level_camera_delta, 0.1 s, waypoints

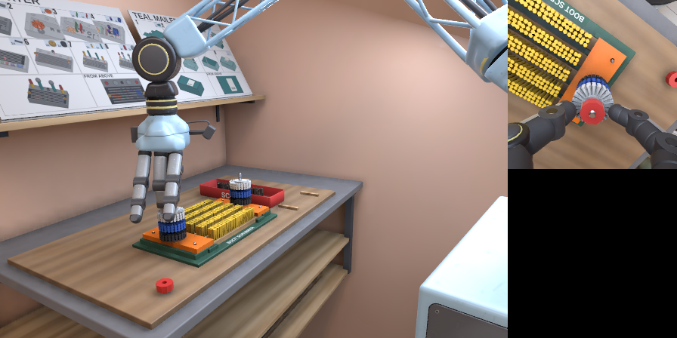R -180 246 761, 1 100 1, -4 1 -100, 38, tips 0 -31 176, 30 124 157, 0 30 178, -30 119 162. Camera 376, -1 24 97, 100 2 0

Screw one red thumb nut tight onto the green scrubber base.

R500500496500502500499t500500500i500500500m500500500r500503497
